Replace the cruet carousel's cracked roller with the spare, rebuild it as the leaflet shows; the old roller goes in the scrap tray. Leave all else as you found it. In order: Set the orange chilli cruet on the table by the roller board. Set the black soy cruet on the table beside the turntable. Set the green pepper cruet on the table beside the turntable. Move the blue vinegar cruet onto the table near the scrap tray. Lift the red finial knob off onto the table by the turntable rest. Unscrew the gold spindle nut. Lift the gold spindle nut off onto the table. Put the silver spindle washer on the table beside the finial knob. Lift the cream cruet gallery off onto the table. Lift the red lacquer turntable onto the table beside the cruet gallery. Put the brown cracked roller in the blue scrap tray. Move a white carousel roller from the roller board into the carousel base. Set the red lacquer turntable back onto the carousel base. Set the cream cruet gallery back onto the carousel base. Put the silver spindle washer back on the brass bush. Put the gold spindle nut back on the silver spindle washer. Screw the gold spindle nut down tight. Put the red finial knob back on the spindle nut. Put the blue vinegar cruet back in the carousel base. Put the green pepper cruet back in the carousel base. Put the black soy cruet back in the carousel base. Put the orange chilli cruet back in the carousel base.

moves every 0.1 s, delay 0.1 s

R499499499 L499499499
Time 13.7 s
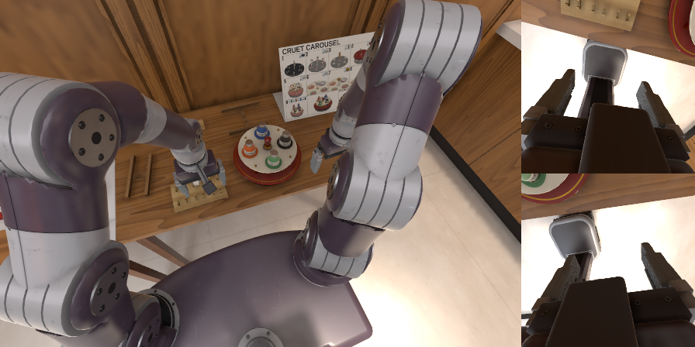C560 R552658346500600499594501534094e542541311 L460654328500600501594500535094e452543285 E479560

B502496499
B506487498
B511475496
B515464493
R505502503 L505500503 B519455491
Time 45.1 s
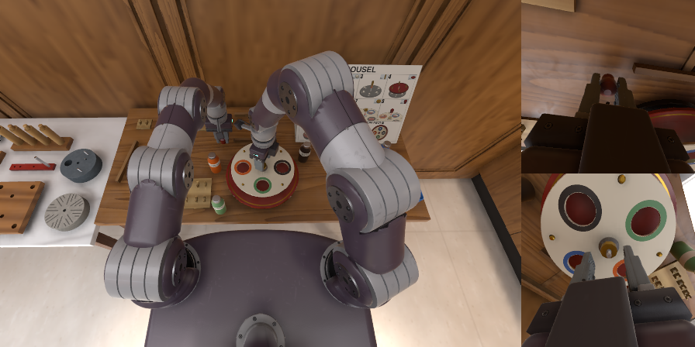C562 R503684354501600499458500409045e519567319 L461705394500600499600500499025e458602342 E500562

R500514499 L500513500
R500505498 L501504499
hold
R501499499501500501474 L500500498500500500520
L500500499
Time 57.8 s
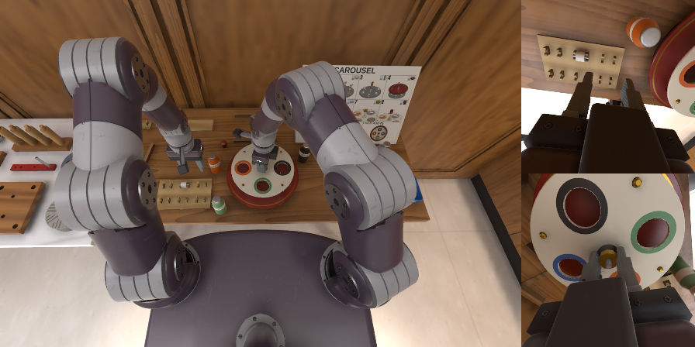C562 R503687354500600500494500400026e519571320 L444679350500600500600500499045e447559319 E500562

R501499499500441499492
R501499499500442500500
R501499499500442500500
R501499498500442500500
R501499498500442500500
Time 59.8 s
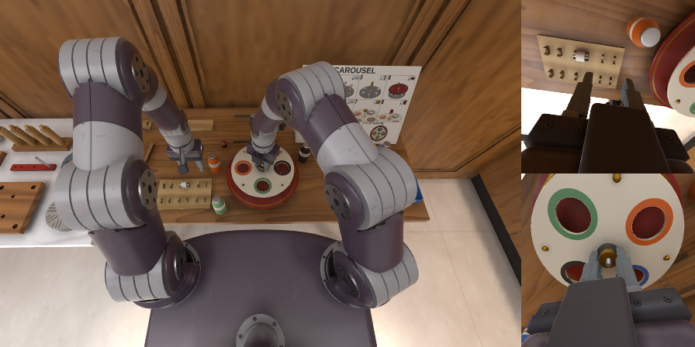C562 R503686354500600499404500528025e519571320 L444679350500600500600500499045e447559319 E500562

R502499499501450500515
R502499499500491500508
R501499499500535500500
R501499499500555500500
R500499499500559500500
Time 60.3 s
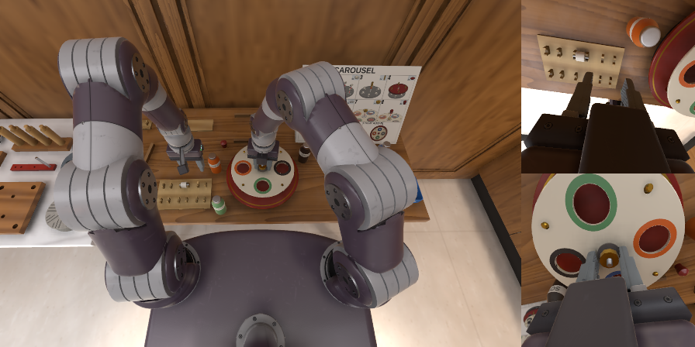C562 R503686354500600499407500536033e519571320 L444679350500600500600500499045e447559319 E500562

R500499499500558500500
R500499499500558500500
R501499499500558500500
R501499499500558500500
R501499499500559500500
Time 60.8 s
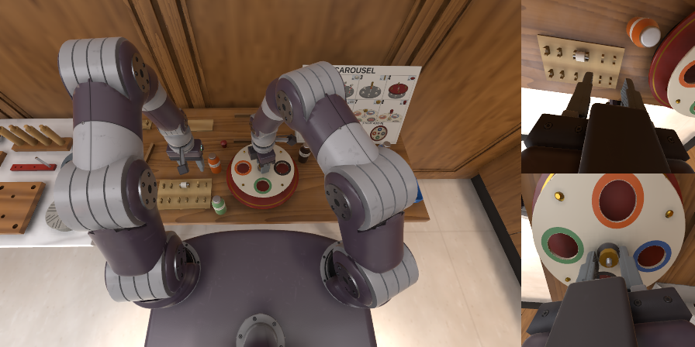C562 R503686354500600500492500600033e519571320 L444679350500600500600500499045e447559319 E500562

R500499499500558500500
R500500499500558501500
R501500499500558501500
R501499499500559500500
R501499499500558500500
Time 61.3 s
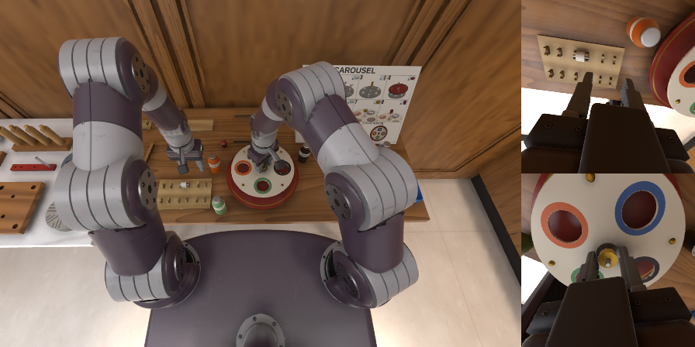C562 R503686354500600500586500551033e519571320 L444679350500600500600500499045e447559319 E500562

R500499499500558501500
R500499499500558501500
R501499499500558501500
R501499499500558500500
R501499499499559500500
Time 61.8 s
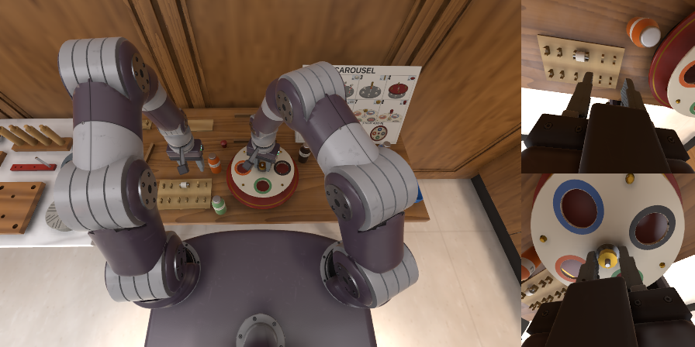C562 R503686354501600500577499436033e519571320 L444679350500600500600500499045e447559319 E500562

R500499499500558501500
R500499500500558501500
R501499499500559500500
R501500499500559500500
R500500499500558500500
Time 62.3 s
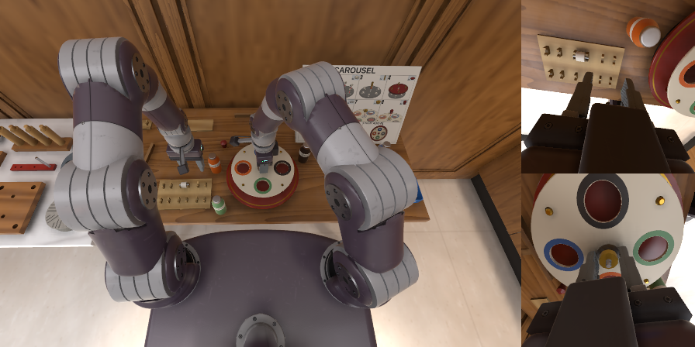C562 R503686354500600499486499401033e519571320 L444679350500600500600500499045e447559319 E500562

R500499499500558500500
R501499499501551500486
R501499499501508500500
R501499500500464500500
R501499499500445500500
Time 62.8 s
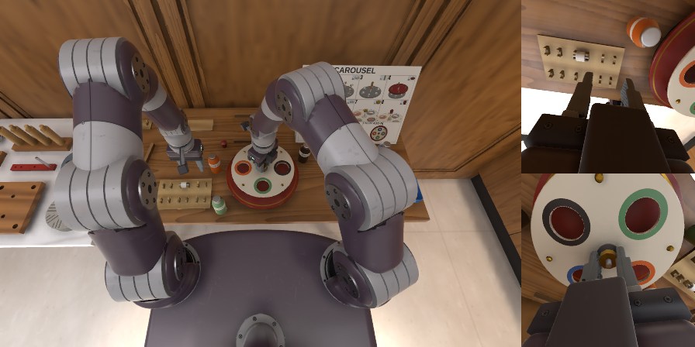C562 R503686354500600499451500413025e519571320 L444679350500600500600500499045e447559319 E500562

R501499499501442500493
R501499499500441500504
R501499499500441500500
R501499499500441500500
R501499499500442500500
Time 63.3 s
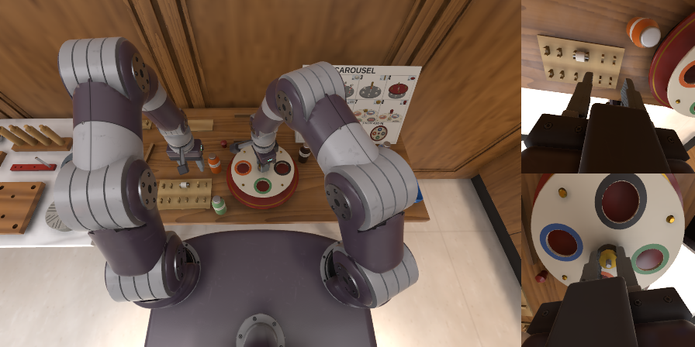C562 R503686354500600499566500425025e519571320 L444679350500600500600500499045e447559319 E500562

R501499498501442500500
R501499498501441500500
R501499498500442500500
R501499498500442499500
R502499498501441499500
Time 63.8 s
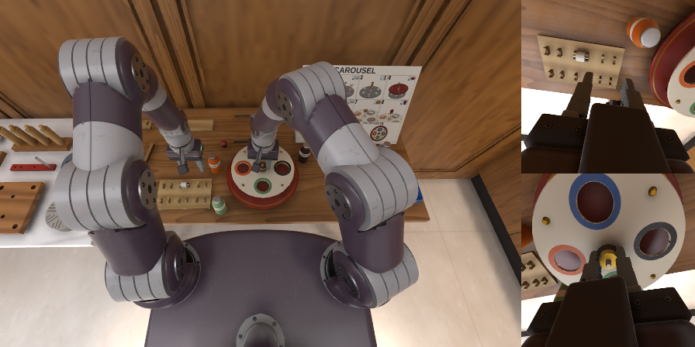C562 R503686354500600500599500516025e519571319 L444679350500600500600500499045e447559318 E500562

R502499498500442500500
R502499498500441499500
R502499498500442499500
R502499498500442499500
R502499499501442499500
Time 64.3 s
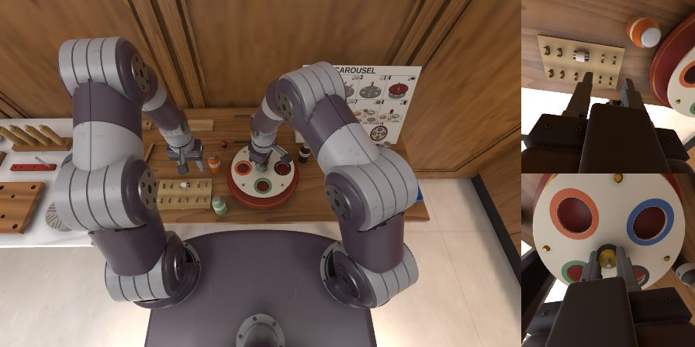C562 R503686354500600499528501596025e519571320 L444679350500600500600500499045e447559319 E500562

R502499499501442499500
R502499499501441499500
R502499499501442499500
R502499499501442500500
R502499499501441500500
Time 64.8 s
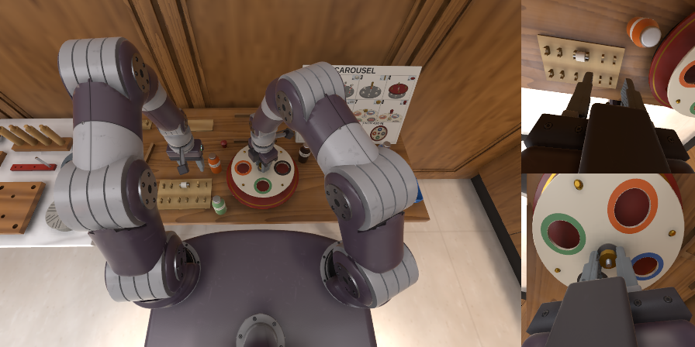C562 R503686354500600499426501567025e519571320 L444679350500600500600500499045e447559319 E500562

R502499500501441500500
R502499500501441500500
R502499500501446500500
R502499500501467500500
R501499500501489500500
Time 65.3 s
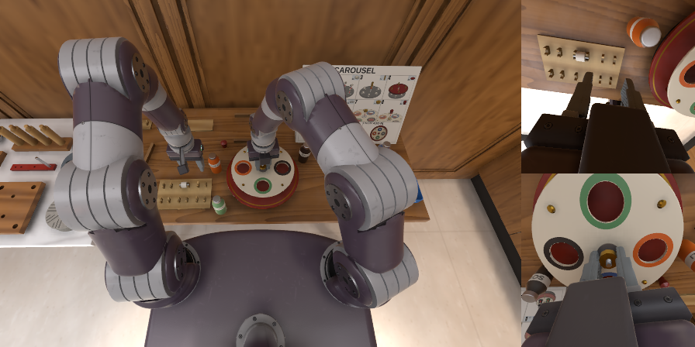C562 R503686354500600499402500478025e519571320 L444679350500600500600500499045e447559319 E500562

hold
hold
hold
R501499500501525500515
R501499500501550500508
R501499499500558501500
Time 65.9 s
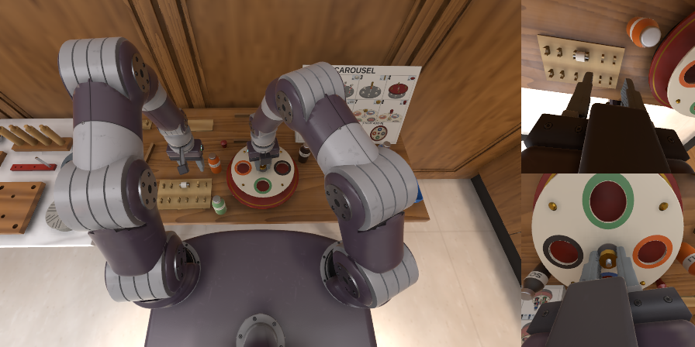C562 R503686354500600500400500503040e519571320 L444679350500600500600500499045e447559319 E500562

R501499499500558501500
R501499499500559500500
R501499499500558500500
R501499499500558500500
R501499499500558500500
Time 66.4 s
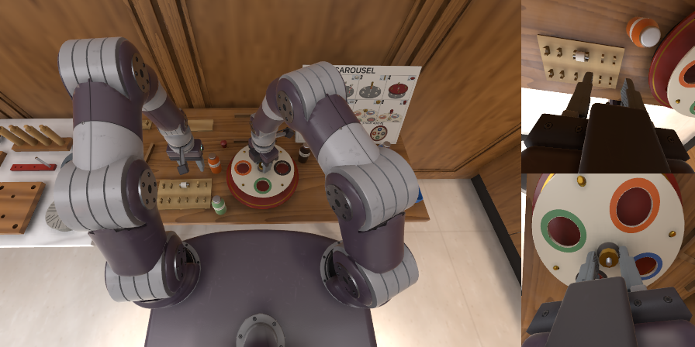C562 R503686354500600500469500595033e519571320 L444679350500600500600500499045e447559319 E500562

R500499499500559500500
R500500499500559500500
R500500499500558501500
R501499499500558501500
R501499499499559501500
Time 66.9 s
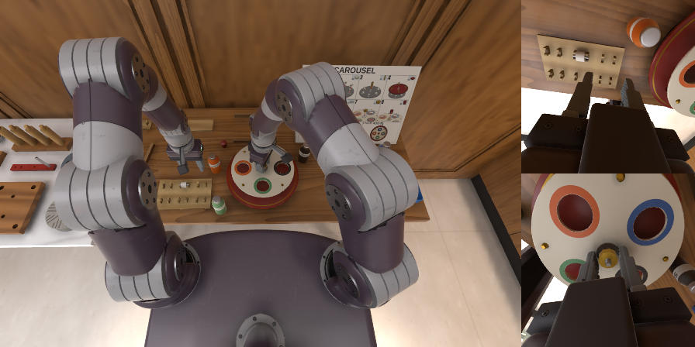C562 R503686354500600500564500577033e519571319 L444679350500600500600500499045e447559319 E500562

R501499499499559500500
R501499499500558500500
R500499499500558500500
R500499499500559501500
R500499499500558501500
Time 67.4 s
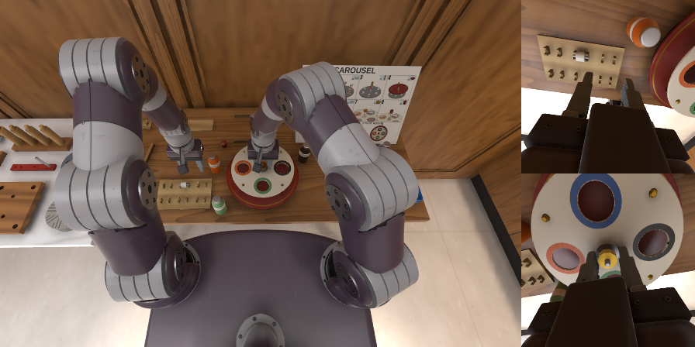C562 R503686354500600499597499476033e519571320 L444679350500600500600500499045e447559319 E500562

R501499499500558500500
R501499499500558500500
R501499499500559500500
R501499499500558500500
R500499499501558501500
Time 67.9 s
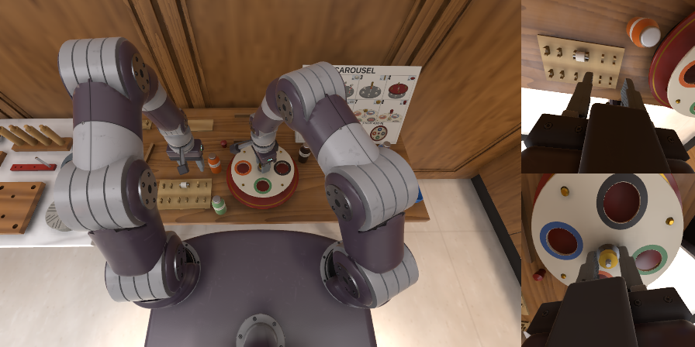C562 R503686354500600499520499402033e519571320 L444679350500600500600500499045e447559319 E500562

R500500499501558501500
R501500499500558500500
R501499499500551500486
R500499499500509500500
R501499500500464500500
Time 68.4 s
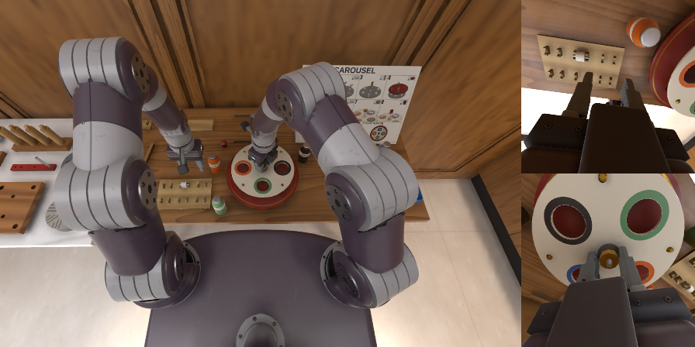C562 R503686354500600500431500428026e519571320 L444679350500600500600500499045e447559319 E500562

R501499499500445500500
R501499499501442500493
R501499499501441500504
R501499499500441499500
R501499499501441499500
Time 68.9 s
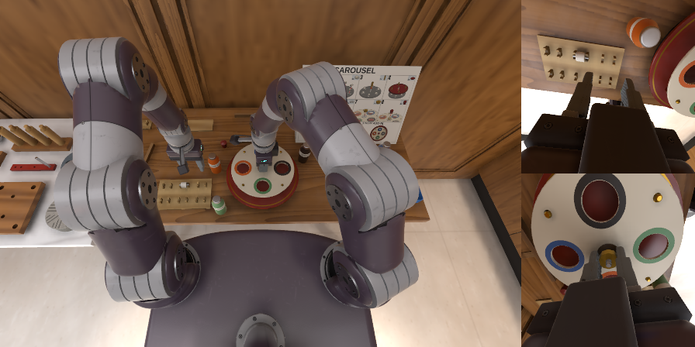C562 R503686354500600499527500404025e519571319 L444679350500600500600500499045e447559318 E500562

R501499499501441500500
R501499498500442500500
R501499498500442500500
R501499498500442500500
R501499498500442500500
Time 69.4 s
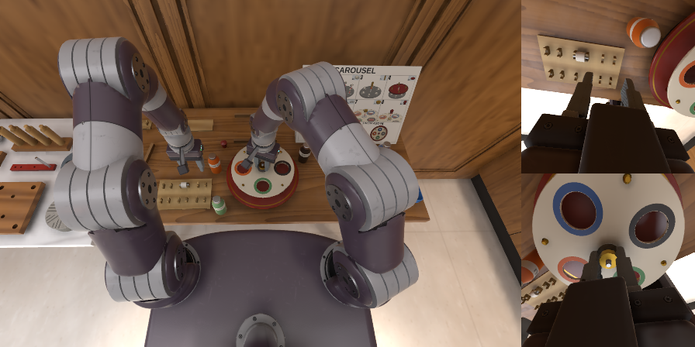C562 R503686354500600500600500493025e519571319 L444679350500600500600500499045e447559318 E500562

R501499498501441500500
R502499498501441500500
R502499498500442499500
R502499498500441499500
R502499498500442499500
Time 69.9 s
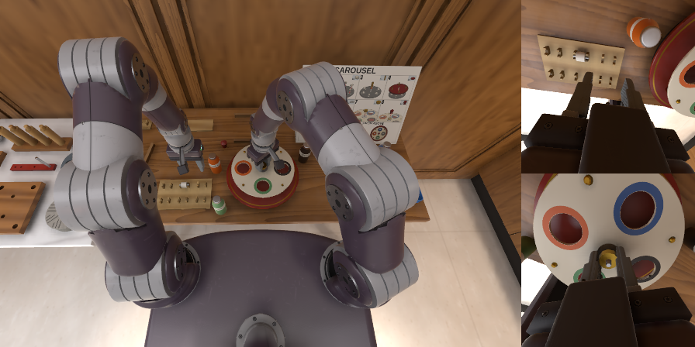C562 R503686354500600500549501587025e519571319 L444679350500600500600500499045e447559319 E500562

R502499499501441499500
R502499499501441500500
R502499499500442500500
R502499499500442499500
R502499499501442499500
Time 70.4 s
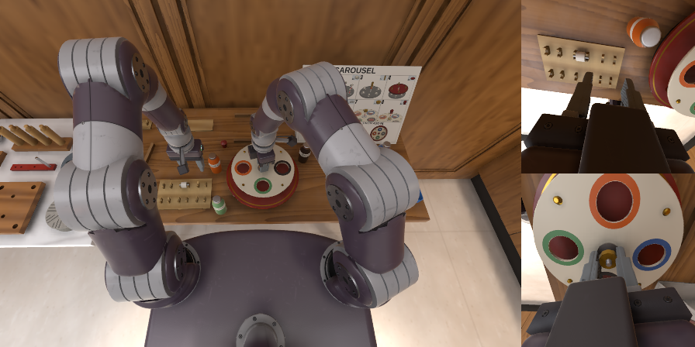C562 R503686354500600499443500582025e519571319 L444679350500600500600500499045e447559319 E500562

R502499499501441500500
R502499500500442500500
R502499500500441499500
R501498500501445499500
R501496500501466500500
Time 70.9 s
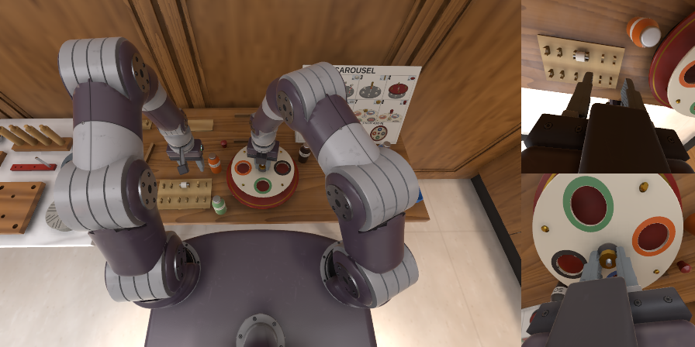C562 R503686354500600499400500496025e519571319 L444679350500600500600500499045e447559319 E500562

R501495499
R501496499
R501498499500500500500
hold
hold
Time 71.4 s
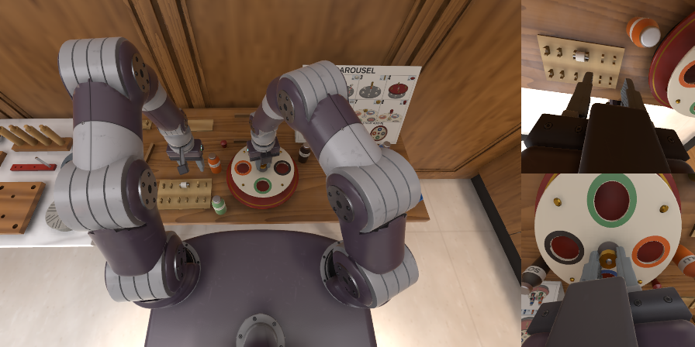C562 R503685354500600500403500477025e519570319 L444679350500600500600500499045e447559319 E500562

R502477499500502500500
R505458497500506500500 L505499499
R518465487500520500500 L523498501
R531485478500535500500 L543498503
R537502475499542500500 L552499504
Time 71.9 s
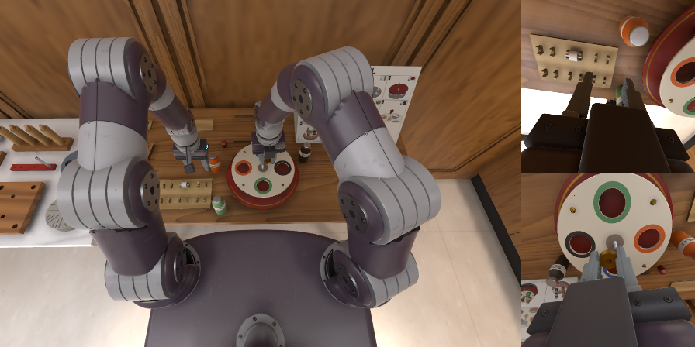C562 R510672349500600501400500506025e526558312 L453678351500600500600500499045e454559319 E500562

R538513474499544500500 L554500505
R537517474500544500500 L553500505
R536518473500545499500 L552499504
R537520472499545499500 L552499504
R537522473500543500500 L552500504
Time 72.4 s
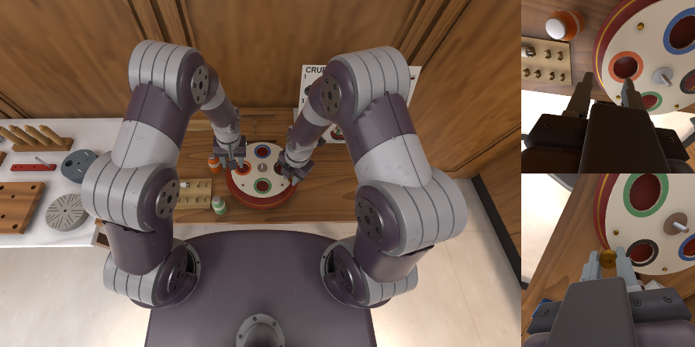C562 R530681335500600500439500579025e535559311 L482678354499600500600501499045e471562319 E500562

R535526474500542500500 L553500505
R531531476500538499500 L549500504
R522540483500526499500e512534526 L530499502
R512543489500515499500e507540531 L510499500
R504527494500507500500e503527520
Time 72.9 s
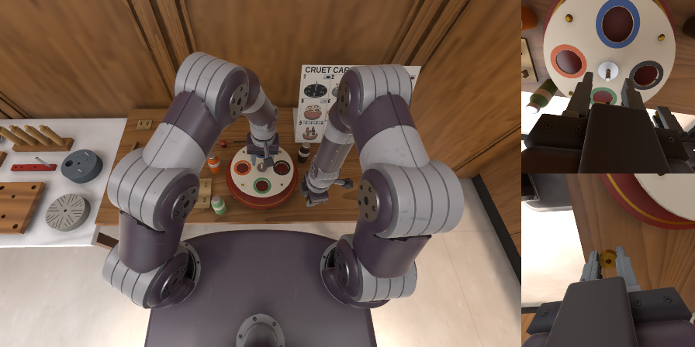C562 R543701325500600499492501600025e542574322 L501679356500600500600500499045e481566319 E500562

R500509497
hold
hold
hold
hold
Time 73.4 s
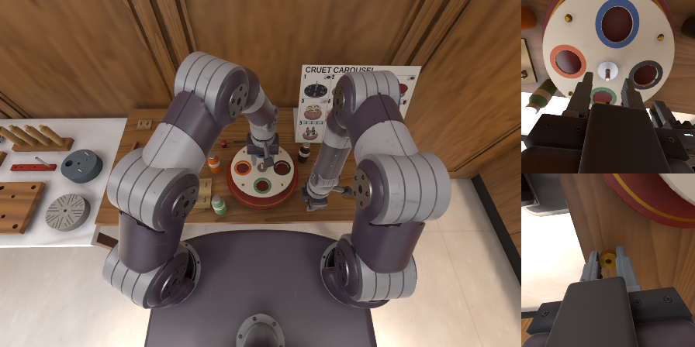C562 R543703324500600500494500600025e543576324 L501679356500600500600500499045e482566319 E500562

R499500501 L500500501
R498499501
hold
L499499499
hold
hold
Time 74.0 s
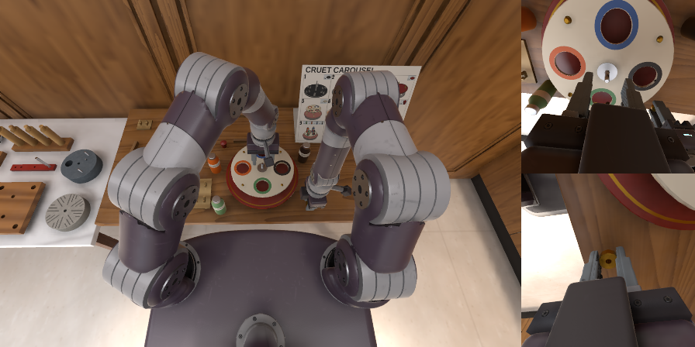C562 R543703325500600500494500600025e542576324 L501679356500600500600500499045e482566319 E500562

R500512499 L499516498
R500523499 L499530498
R500519500501500500500 L499524499
R499509499 L499511499
hold
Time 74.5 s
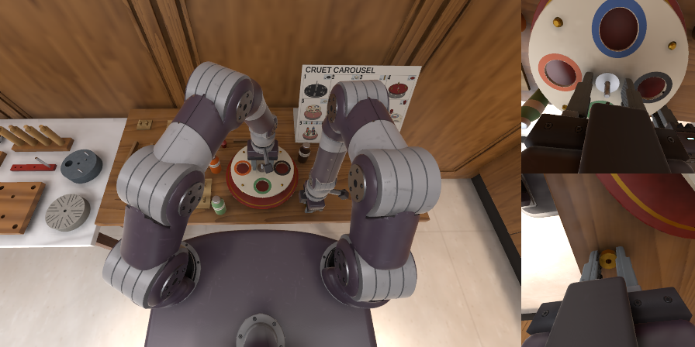C562 R543711325500600500494500600025e542584326 L501689355500600500600500499045e483573322 E500562

R499500498500500500520 L499499498500500500482
L500499499
hold
R500500499
R500496499 L499496499500500500494
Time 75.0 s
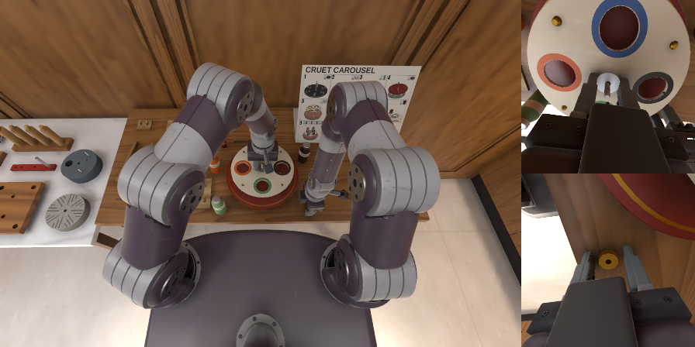C562 R543711325500600500494500600045e542584327 L501688356500600500600500499032e483573322 E500562

R499476500500502500500 L499478499
R496457503500506500540 L498459500
R489454510500520500500 L492454504
R484462517500533500500e488465495 L485460507e491487494
R485476516500530500500 L484477510
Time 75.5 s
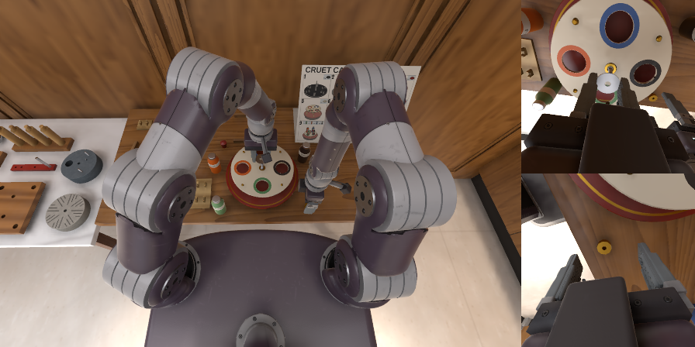C562 R539692330500600501528499596085e539567322 L497670359500600500600500499032e478562317 E500562

R490489511499520500500 L485495510
R492493509499516500500 L486502509
R493493508500515500500 L487501507
R493493507500515500500 L487501506
R492492508500515500500 L486502507
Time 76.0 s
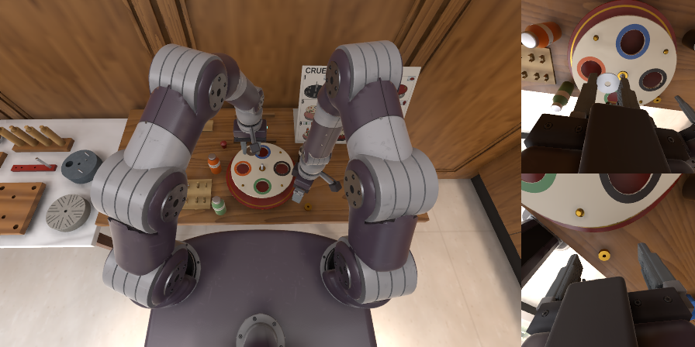C562 R535689334500600500554500584085e536563323 L490671362500600499600500499032e473562319 E500562

R488491513500523500500 L479507513
R483489519500534500500 L470513519
R480488522500541500500 L464516522
R478487523500545500500 L461517523
R478486524501546501500 L461518524
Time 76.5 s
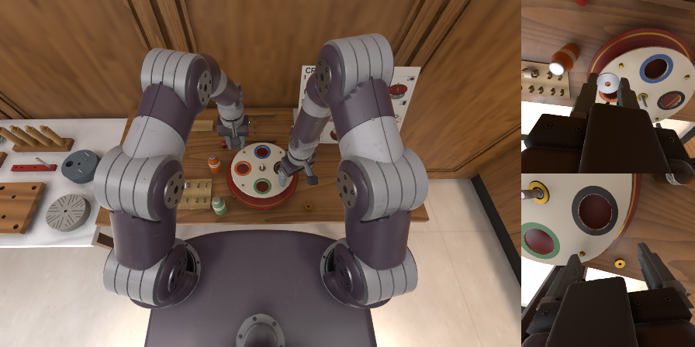C562 R526683345501600500594500534085e531560322 L474678373500600499600500499032e465570327 E500562

R479486524501546501500 L461518524
R479488524500546501500 L461518524
R479491523500546501500 L461519524
R479499523500544501500 L462521524
R481509522500541501500 L465525522
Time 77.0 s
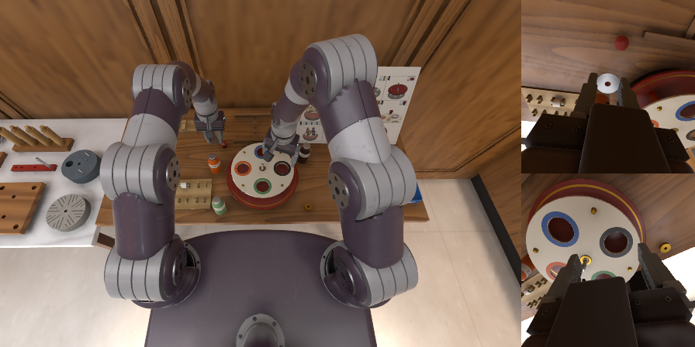C562 R515679359500600500587499450085e526563323 L453689387500600499600500499032e453585336 E500562

R487511515500529501500 L472533517
R495506505501512501500 L481540512
L490531506
R501499498501500500500 L497513501
hold
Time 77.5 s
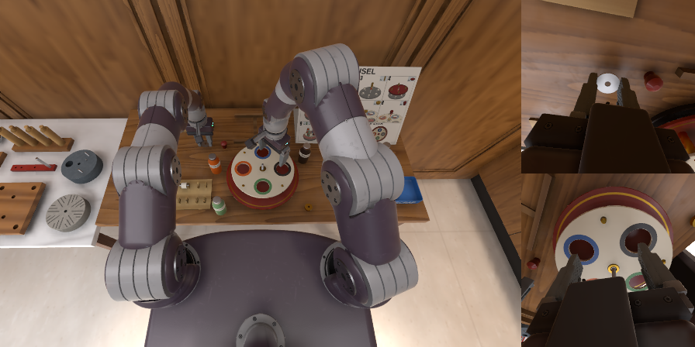C562 R512682363500600500570500429085e524567325 L443705392500600499600500499032e448602340 E500562

hold
hold
hold
R501499499
R502499498 L501498498
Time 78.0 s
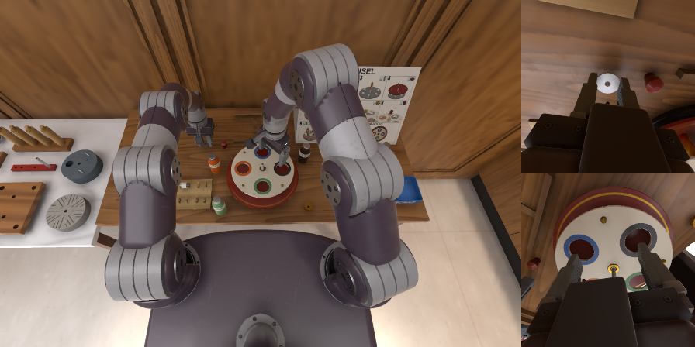C562 R512682363500600500570500429085e524567325 L444705393500600500600500499032e448602340 E500562

hold
hold
hold
L501511499
R500501499 L501521499501500499500
R500514499 L501517499
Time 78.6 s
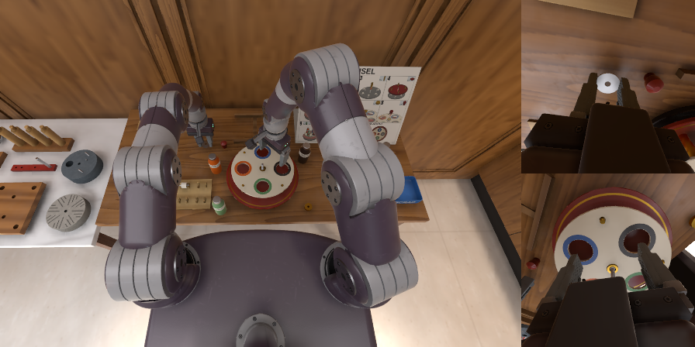C562 R512682363500600500570500429085e524567325 L444710392500600500600500499032e447606341 E500562

R501526499 L500508499
R501521498
R501509498500500501469 L501500499500500500515
L501499499500500500511
R501500499500500500500
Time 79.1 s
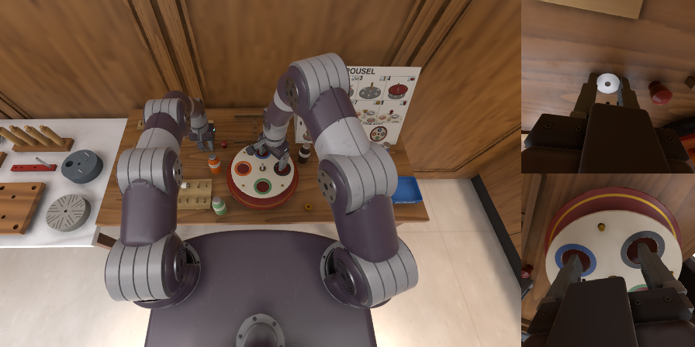C562 R512690362500600500570500429065e523573328 L444712392501600500600499499047e447608340 E500562

hold
R500498499 L500495499
R500493499 L500478498500499500500
R501484499 L499461495500496500497
R501467499 L495461482500483501500
